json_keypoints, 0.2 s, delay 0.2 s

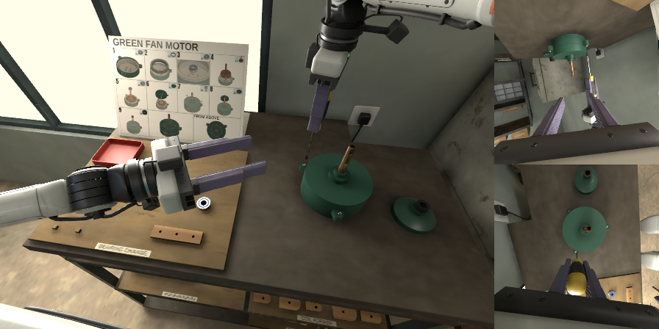R 591 -49 201, -1 -1 -100, -97 25 1, 29. L 437 69 224, 54 -84 -6, 84 54 0, 60. Base. Head 12 49. Camera 147 16 534, 64 14 -75, 21 -98 0
{"right": {"points": [591.8, -47.8, 321.1, 614.4, -54.8, 200.9, 567.1, -42.8, 201.2]}, "left": {"points": [372.5, 170.1, 232.1, 470.7, 90.9, 224.3, 403.7, 47.8, 224.4]}, "base": [0.0, 0.0, 0.000], "head": [0.210, 0.851]}

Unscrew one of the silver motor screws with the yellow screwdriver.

{"right": {"points": [592.1, -48.7, 306.0, 600.8, -54.8, 186.1, 583.4, -44.9, 186.0]}, "left": {"points": [372.3, 170.4, 232.0, 470.5, 91.1, 224.2, 403.4, 48.1, 224.4]}}
